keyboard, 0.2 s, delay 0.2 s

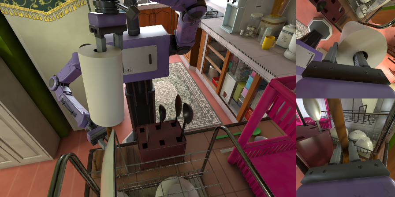R -200 627 384, 70 10 -70, -68 -18 -71, 22. L -131 236 469, -11 98 -14, -68 -18 -72, 47. Camera 772, -4 67 74, 100 6 0

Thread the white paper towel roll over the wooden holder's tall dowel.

R> x4 L> a3 f25 s3 x4
